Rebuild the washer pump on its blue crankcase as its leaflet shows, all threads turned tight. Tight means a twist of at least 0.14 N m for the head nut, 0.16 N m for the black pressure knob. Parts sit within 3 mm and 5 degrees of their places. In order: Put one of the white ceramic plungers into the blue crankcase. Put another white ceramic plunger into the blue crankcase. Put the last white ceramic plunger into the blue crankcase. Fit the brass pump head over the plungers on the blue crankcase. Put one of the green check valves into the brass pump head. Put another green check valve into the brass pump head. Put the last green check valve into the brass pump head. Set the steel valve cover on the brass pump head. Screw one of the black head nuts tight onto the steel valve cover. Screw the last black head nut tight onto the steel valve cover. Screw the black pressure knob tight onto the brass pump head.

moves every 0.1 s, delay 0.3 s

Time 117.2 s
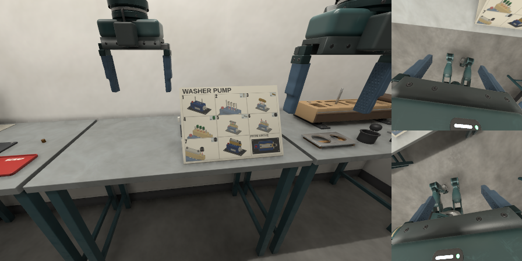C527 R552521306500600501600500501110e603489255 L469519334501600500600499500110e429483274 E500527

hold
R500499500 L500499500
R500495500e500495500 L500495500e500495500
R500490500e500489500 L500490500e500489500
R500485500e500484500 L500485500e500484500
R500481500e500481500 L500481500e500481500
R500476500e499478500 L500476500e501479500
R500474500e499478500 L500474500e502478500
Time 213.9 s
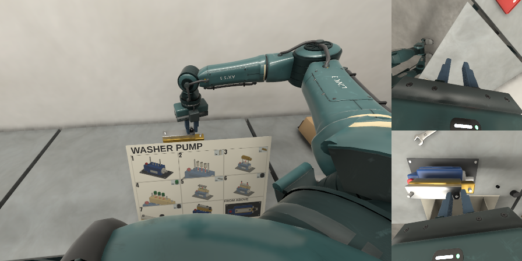C545 R495605352500600500587500550021e566534334 L364582277500600500451500587028e371520202 E470545

hold
R500500500500500500479
hold
hold
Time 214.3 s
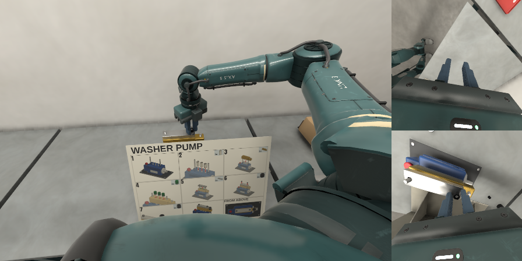C545 R495605352500600500580500560021e566534334 L364582277500600500451500587028e371520202 E470545

hold
R500500500500513500500
R500500500500536500500e499497500
R499500500500554500500
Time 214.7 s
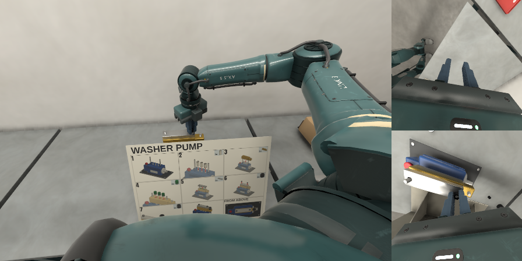C545 R495605352500600500580500560012e566534334 L364582277500600500451500587028e371520202 E470545

R500500500501559500500
R500500500501560500500
R500500500501560500500e499497500
R500500500501560500500
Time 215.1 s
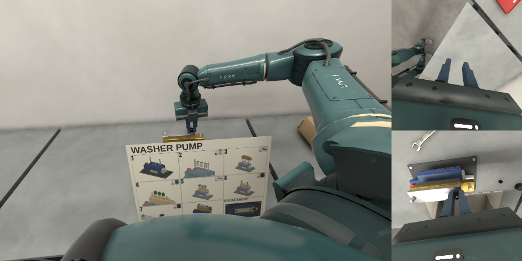C545 R495604352500600500600500499012e566533334 L364582277500600500451500587028e371520202 E470545

R500500500501560499500
R500500500501560499500
R500500500501560499500e499496500
R500500500501560499500
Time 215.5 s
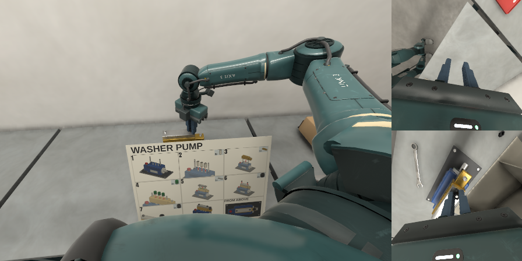C545 R495604352499600500571500430012e566532334 L364582277500600500451500587028e371520202 E470545

R500500500501560499500
R500500500501560500500
R500500500501560500500
R500499499500560499500e499496500
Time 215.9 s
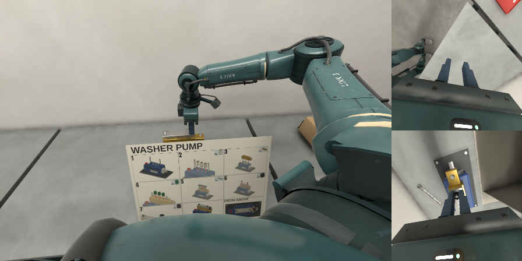C545 R495605352500600500492500400012e566532334 L364582277500600500451500587028e371520202 E470545

R500499499500560499500
R500499499501560499500
R500499499501560499500
R500499499500560499500e499497500
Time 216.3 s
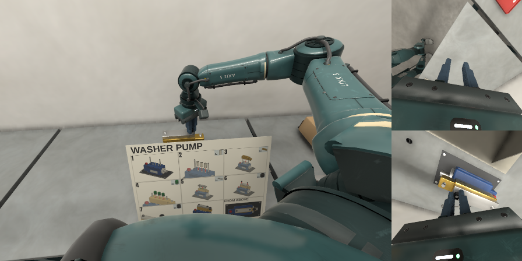C545 R495605352499600500413499451012e566532334 L364582277500600500451500587028e371520202 E470545

R500499499500560499500
R500499499500560499500
R500499499500560499500e499497500
R500499499500560499500
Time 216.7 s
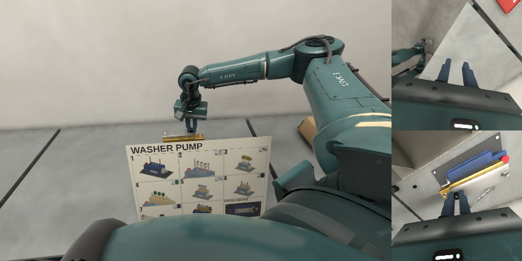C545 R495605352499600500403499525012e566531334 L364582277500600500451500587028e371520202 E470545

R499499499500560499500
R499499499500547499500
R499499499500524499500
R499499499500507499500
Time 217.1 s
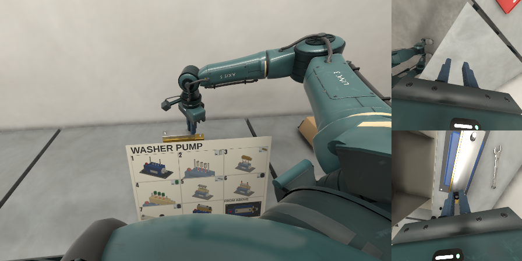C545 R495605352500600500467500594012e566531334 L364582277500600500451500587028e371520202 E470545

hold
hold
R499499500500500500510
R499499500500499500509
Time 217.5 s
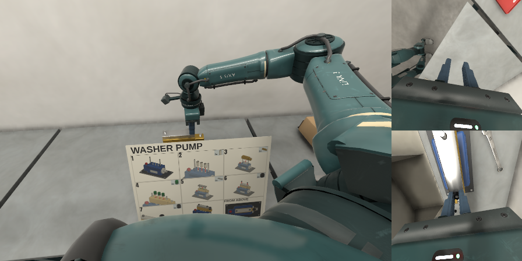C545 R495605352500600500488500599012e566531334 L364582277500600500451500587028e371520202 E470545

hold
hold
R501500500500487500500e499497500
R501500500500464500500
R500500500499447500500
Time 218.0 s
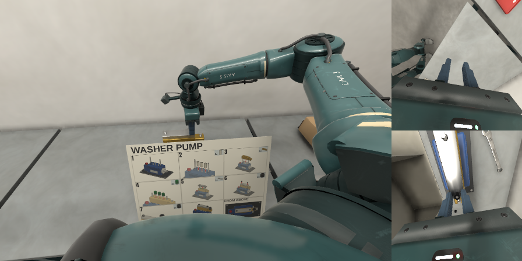C545 R495605352500600500488500599021e566531334 L364582277500600500451500587028e371520202 E470545

R500500500499441500500
R500500500500440500500
R500500500500440500500e499499500
R500500500500440500500
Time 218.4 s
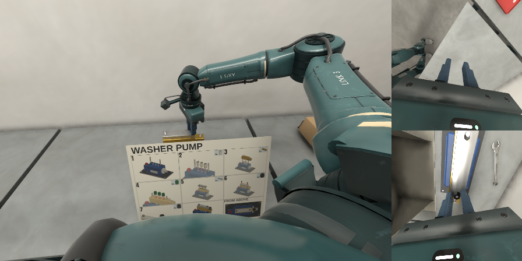C545 R495605352500600500438500578021e566531334 L364582277500600500451500587028e371520202 E470545

R500500500500440500500
R500500500500440500500
R500500500499440500500
R500500500499440500500e500499500
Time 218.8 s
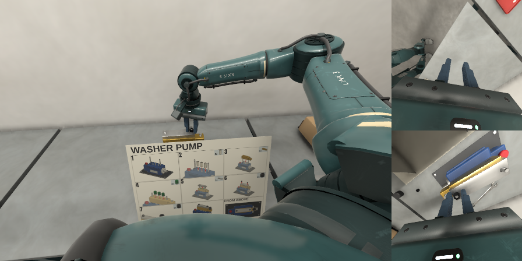C545 R495604352500600500401500513021e566531334 L364582277500600500451500587028e371520202 E470545

R500500500500440501500
R500500500500440501500
R500500500499440500500
R500500500499440500500e500500500
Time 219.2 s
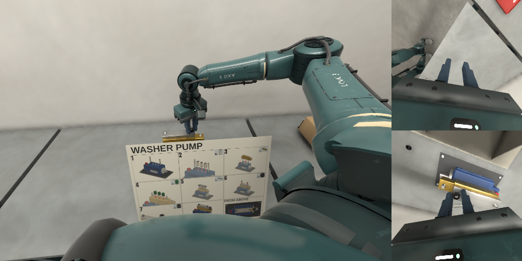C545 R495605352500600500434500425021e566532334 L364582277500600500451500587028e371520202 E470545

R500500500500440500500
R500500500500440500500
R500500500500440500500
R500501500499440500500e500500500
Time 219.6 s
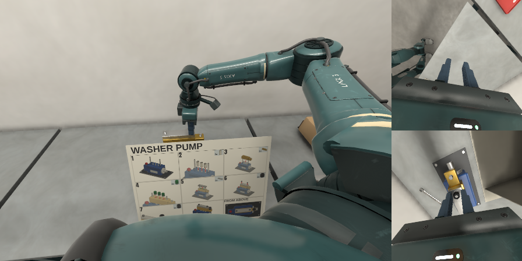C545 R495605352500600500515500401021e566532334 L364582277500600500451500587028e371520202 E470545

R500500500499440500500
R500499500500439500500
R500500500500439500500
R500500500499440500500e500499500
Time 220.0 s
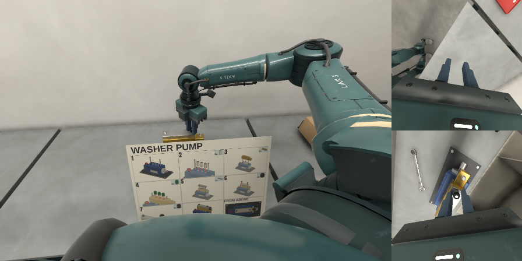C545 R495605352500600500579500439021e566533334 L364582277500600500451500587028e371520202 E470545

R500500500499440500500
R500500500500453500500
R500500500500476500500
hold
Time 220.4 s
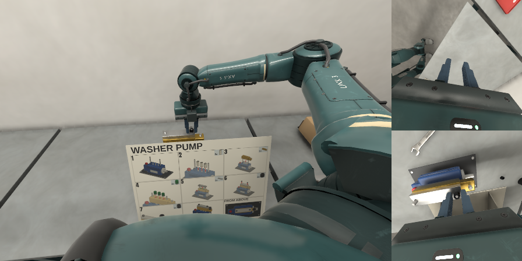C545 R495605352500600500595500532021e566533334 L364582277500600500451500587028e371520202 E470545

hold
hold
R500500500500500500479
hold
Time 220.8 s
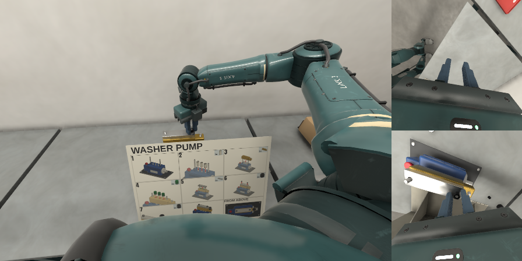C545 R495605352500600500580500561021e566534334 L364582277500600500451500587028e371520202 E470545

hold
hold
R500500500500513500500
R500500500500537500500
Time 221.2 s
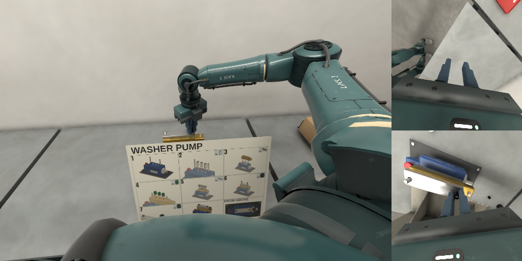C545 R495605352500600500580500561012e566534334 L364582277500600500451500587028e371520202 E470545

R500500500500554500500e499497500
R500500500501559500500
R500500500501560500500
R500500500501560500500
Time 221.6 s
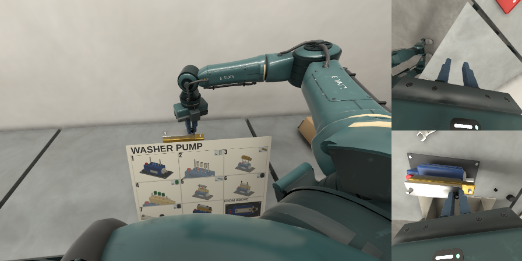C545 R495605352500600500595500530012e566534334 L364582277500600500451500587028e371520202 E470545

R500500500501560500500e499497500
R500500500501560500500
R500500500501560499500
R500500500500560499500
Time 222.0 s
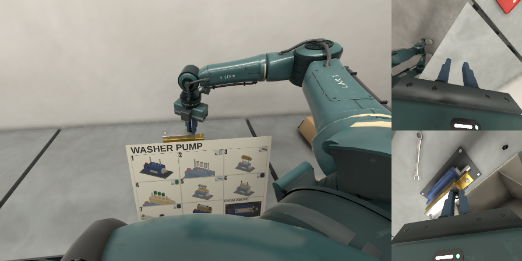C545 R495604352499600500578500438012e566533334 L364582277500600500451500587028e371520202 E470545

R500500500500560500500
R500500500501560499500e499496500
R500500500500560499500
R500500500500560500500
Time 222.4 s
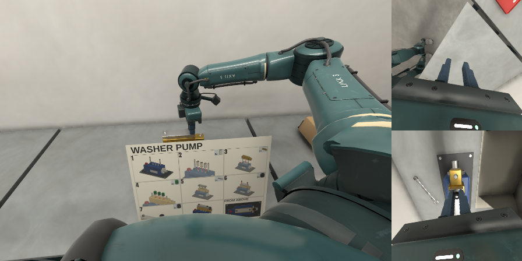C545 R495604352499600500514500401012e566533334 L364582277500600500451500587028e371520202 E470545

R500500500501560500500
R500500500500560499500e499497500
R500500500500561499500
R500500500501561499500
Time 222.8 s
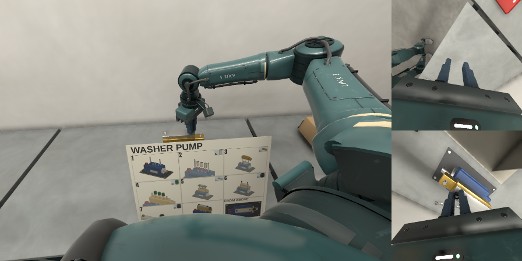C545 R495605352500600500425500433012e566532334 L364582277500600500451500587028e371520202 E470545

R500500500501560499500
R500500499500560499500e499496500
R500500499500560499500
R500499500500560499500
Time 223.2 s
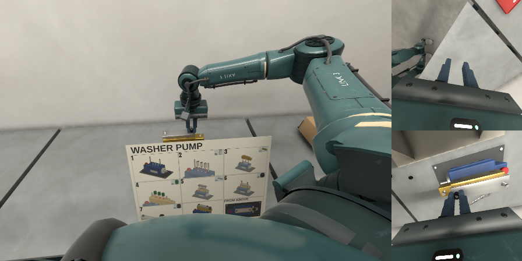C545 R495605352500600500400500504012e566531334 L364582277500600500451500587028e371520202 E470545

R500499500500560499500
R500499500500560499500e498496500
R500499500500547499500
R500499500500524499500
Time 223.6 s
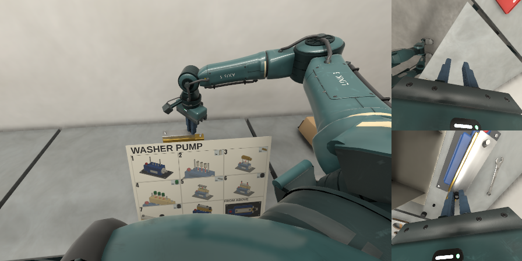C545 R495605352500600500439500579012e566531334 L364582277500600500451500587028e371520202 E470545

hold
hold
hold
hold
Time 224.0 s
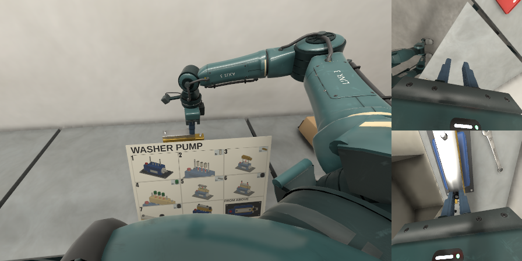C545 R495605352500600500488500599012e566530334 L364582277500600500451500587028e371520202 E470545

hold
R499498499
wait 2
R500498499500500499510
R500498499500500499509
hold
R500501500
R500501500500487500500
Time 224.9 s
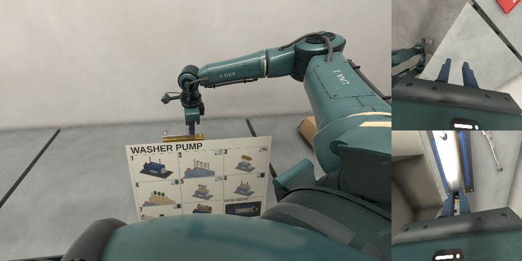C545 R495604352500600500488500599020e565530334 L364582277500600500451500587028e371520202 E470545

R500501500500464500500
R500500500500447500500
R501500500499441500500
R501500500499440500500e500500500
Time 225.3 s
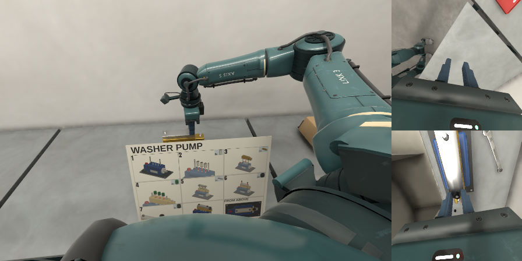C545 R495604352500600500481500598021e565530334 L364582277500600500451500587028e371520202 E470545

R500500500500440500500
R499500500500440501500
R500500500499440500500
R501500500499440500500e500500500
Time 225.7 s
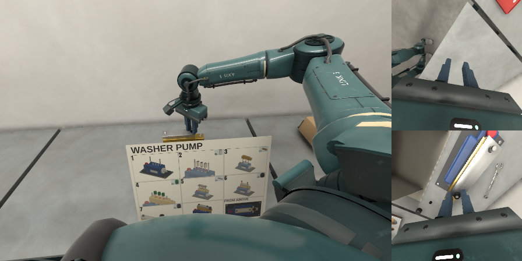C545 R495604352500600500416500554021e566531334 L364582277500600500451500587028e371520202 E470545

R500500500500440500500
R499500500500440501500
R500500500499440500500
R500500501499440500500e500500500
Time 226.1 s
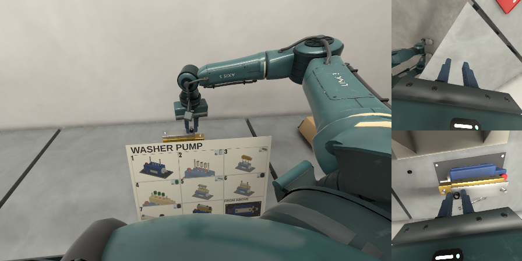C545 R495604352500600500404500471021e566531334 L364582277500600500451500587028e371520202 E470545

R500500500500440500500
R500500500500440501500
R500500500499440501500
R501500500499440500500e500499500
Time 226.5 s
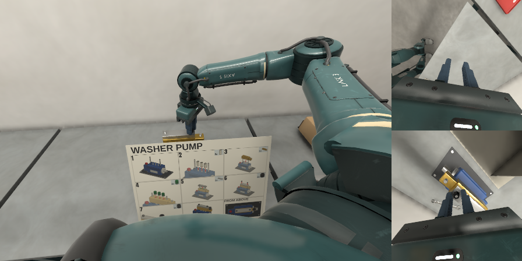C545 R495604352500600500461500408021e566532334 L364582277500600500451500587028e371520202 E470545

R500500500500440500500
R499500500500440500500
R500501500500440500500
R500500500500440500500
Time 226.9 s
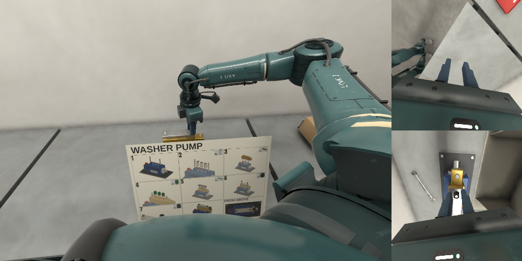C545 R495604352500600500545500411021e566533334 L364582277500600500451500587028e371520202 E470545

R501500500499440500500e499498500
R500500500499439500500
R500499500500439500500
R500500500500453500500
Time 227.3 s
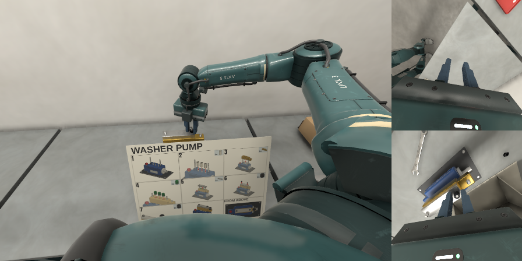C545 R495605352500600500597500478021e566534334 L364582277500600500451500587028e371520202 E470545

R500500500500477500500
hold
R500500500500499500500
hold
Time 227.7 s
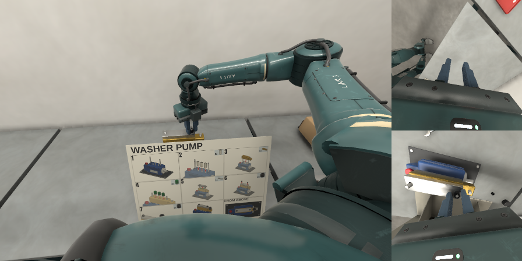C545 R495604352500600500581500558021e566533334 L364582277500600500451500587028e371520202 E470545

hold
R500500500500501500479
hold
hold
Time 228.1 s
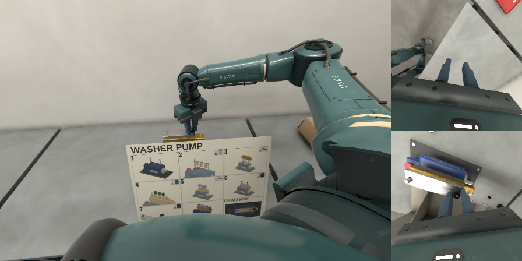C545 R495604352500600500580500560021e566533334 L364582277500600500451500587028e371520202 E470545

hold
R500500499500512500500
R499500499500536500500
R499500499500553500500e499496500
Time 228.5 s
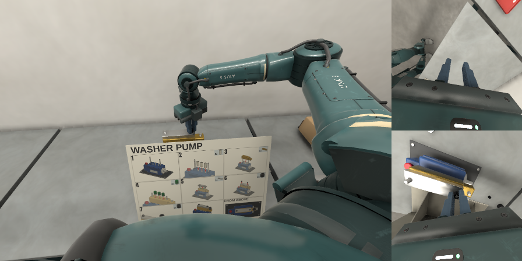C545 R495604352500600500580500560012e566533334 L364582277500600500451500587028e371520202 E470545

R499500499500559500500
R499500499500560500500
R500500499501561500500
R500500499501560500500
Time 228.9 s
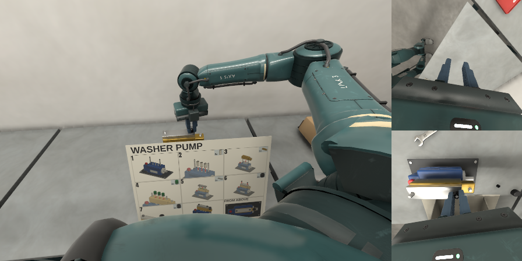C545 R495604352500600500598500520012e566533334 L364582277500600500451500587028e371520202 E470545

R500500499500560500500e499497500
R500500499500560500500
R500500499500560499500
R500500499500560499500
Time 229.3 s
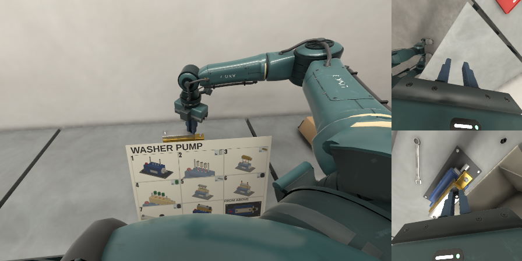C545 R495604352500600500578500438012e567533334 L364582277500600500451500587028e371520202 E470545

R500500499501560499500
R500500499501560499500e499496500
R500500499500560499500
R500500499500560500500
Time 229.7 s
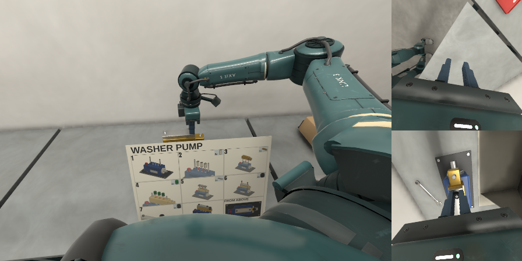C545 R495604352499600500492500400012e566532334 L364582277500600500451500587028e371520202 E470545

R500500499501560500500
R500499499500560499500e499497500
R500499499500560499500
R500499499500560499500
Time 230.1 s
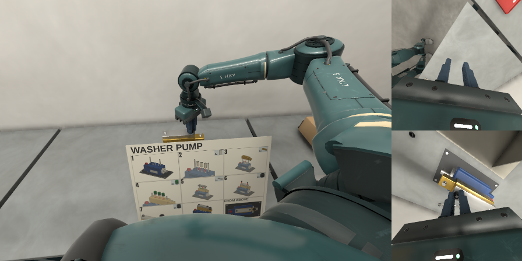C545 R495604352500600500419500442012e566532334 L364582277500600500451500587028e371520202 E470545

R500499499500560499500
R500499499500560499500e499496500
R500499499500560499500
R499499499500560499500
